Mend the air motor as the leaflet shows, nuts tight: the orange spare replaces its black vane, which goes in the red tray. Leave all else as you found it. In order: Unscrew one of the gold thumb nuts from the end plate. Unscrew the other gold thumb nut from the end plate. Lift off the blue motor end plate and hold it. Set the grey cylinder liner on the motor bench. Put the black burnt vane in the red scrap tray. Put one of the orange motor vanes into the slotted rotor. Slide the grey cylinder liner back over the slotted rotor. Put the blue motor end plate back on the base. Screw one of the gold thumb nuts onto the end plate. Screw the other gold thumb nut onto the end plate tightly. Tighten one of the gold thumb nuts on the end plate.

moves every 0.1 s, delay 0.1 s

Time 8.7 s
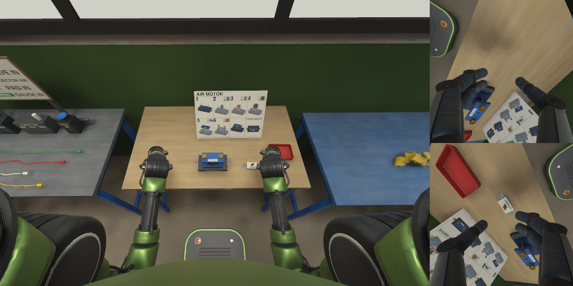C559 R557690339501595530453527416047t500467646i512532646m488532646e554657223 L437690339499595531453472584048t500533646i512468646m488468646e441657223 E500558

L527506509495507502500
L543510516492512503500
L552512519490515503500
L557513521489517503500
L559514522489517502500
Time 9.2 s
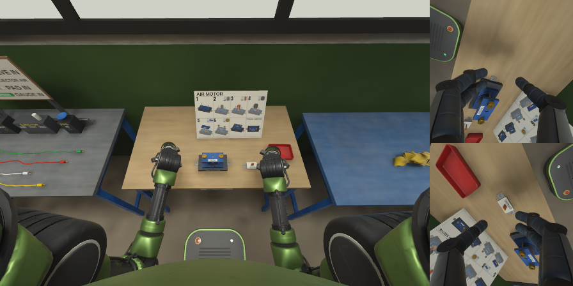C559 R557690339501595530453528416047t500467646i512532646m488532646e554657223 L451693344499597522466479591048t500533646i512468646m488468646e440658231 E500558

L560514522489517502500
L559513521489517501500
L557512520489517500500
L552511518490515500500
L541511514492512499500
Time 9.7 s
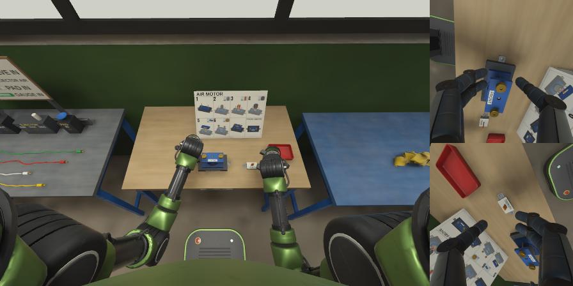C559 R557690339501595530453528416047t500467646i512532646m488532646e554657222 L475699353499600506489494599048t500533646i512468646m488468646e445658250 E500558

L528511510495508499500
L515508505497505499500
hold
hold
hold
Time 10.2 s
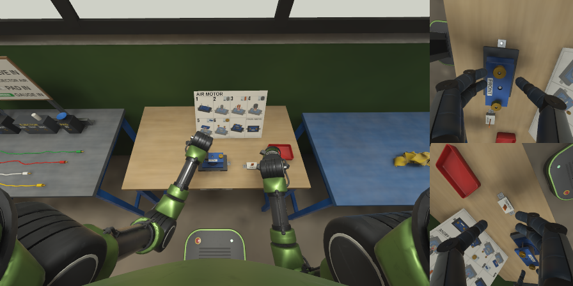C559 R557690339501595530453527416047t500467646i512532646m488532646e554657222 L484703356500600500499500600048t500533646i512468646m488468646e450657260 E500558

hold
hold
hold
L498505498t500492500i500508500m500508500
L496510497t500488500i500512500m500512500
L496514497t500488500i500512500m500512500
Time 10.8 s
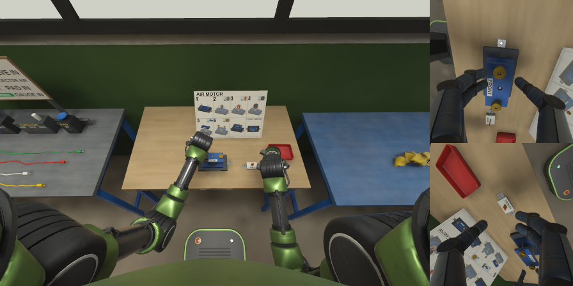C559 R557690339501595530453527416047t500467646i512532646m488532646e554657222 L484704356500600500499500600041t500530646i512472646m488472646e450657260 E500558

L497515498t500494500i500504500m500504500
Lt500491497i500507498m500507498
L499506499t500497500i500503500m500503500
Lt500497500i500504500m500504500
Lt500497500i500502500m500502500
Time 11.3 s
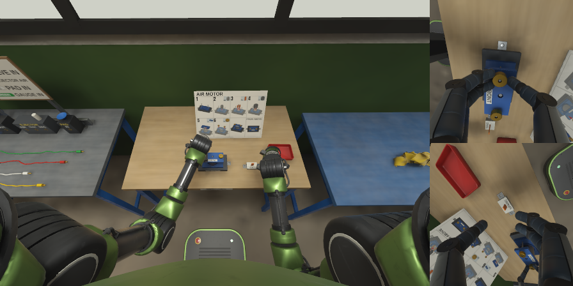C559 R557690339501595530453527416047t500467646i512532646m488532646e554657222 L483708356500600500499500600020t500518645i512481646m488482646e449657259 E500558

Lt500484492i500513495m500512495
Lt500473485i500522491m500521491
Li500521491
Lt500474486i500522490m500521491
Lt500480491i500518493m500517494
L499499498501499500500t500482492i500517494m500514495
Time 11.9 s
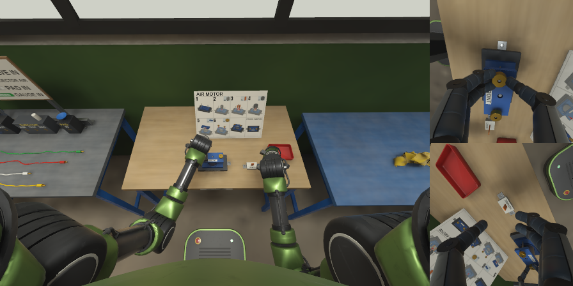C559 R557690339501595530453527416047t500467646i512532646m488532646e554657222 L483709356500600500499500600015t500515643i512483646m488484645e449657259 E500558

L499499498501492500500
L499499499501484500500i500516494
L499499499500478500500t500479490i500518493m500516494
L499499499500476500500t500477489i500520492m500518493
L499499499500475500500t500482492i500516494m500514495
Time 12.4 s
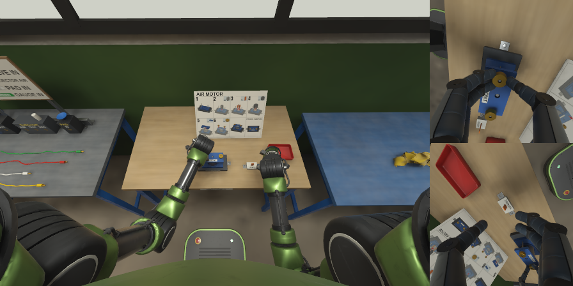C559 R557690339501595530453527416047t500467646i512532646m488532646e554657222 L483709356500600500482500598015t500516644i512483646m488484645e450657259 E500558

L499499498500475501500i500515494m500513495
L499499498500475501500t500483493i500515495
L499499498500475500500
L499499498500475500500i500514495m500512496
L499499498501476500500
